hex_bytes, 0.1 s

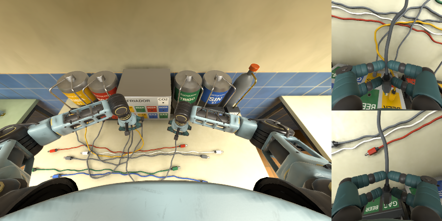R 74 605 259, 0 100 3, -95 0 30, 0, tips 19 -7 108, 19 9 108, -19 15 108, -19 -15 108. L -189 572 270, -1 100 3, -98 0 -22, 2, tips 19 8 109, 19 -10 109, -19 -15 108, -19 15 108. Base. Head 0 56. Camera 717, 0 83 56, 100 0 0

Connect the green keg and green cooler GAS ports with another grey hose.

7AF8147F27FF805744FFF8008008008008008008008008008008008007FA6F88467FC813887FFF800800800800800800800800800800800800800800800800800
